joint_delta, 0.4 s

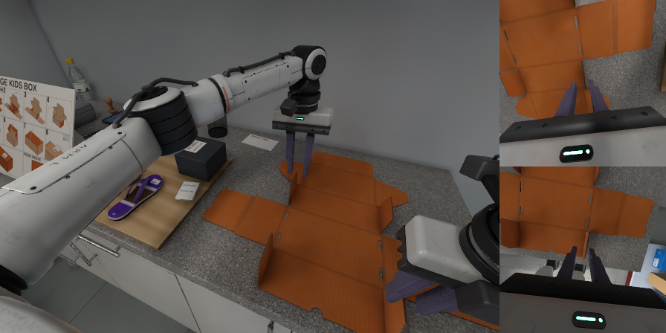R joints 109 40 -95 128 96 -84 86, 364 -119 99, 16 3 -99, 4 -100 -3, 30. L joints 92 10 -80 44 89 -98 -144, 606 109 87, -4 -8 -100, -4 100 -8, 30. Torso joints 373. Base. Head 25 38. Camera 148 37 445, 71 33 -61, 42 -91 0

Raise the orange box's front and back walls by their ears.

R493493488540477499546500 L506473488450488488476500 B500500500
